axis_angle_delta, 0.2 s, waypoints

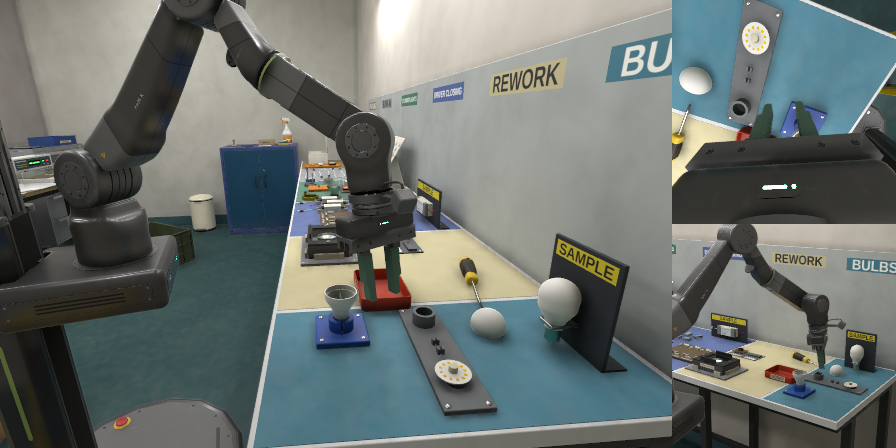R 523 -415 913, 7 -12 -99, -98 -17 -5, 32. Camera 309 -865 1169, 29 91 -29, 95 -31 -2

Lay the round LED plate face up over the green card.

position: 1.8 -2.7 -0.4; rotation: -0.35 -0.10 0.93 9.7
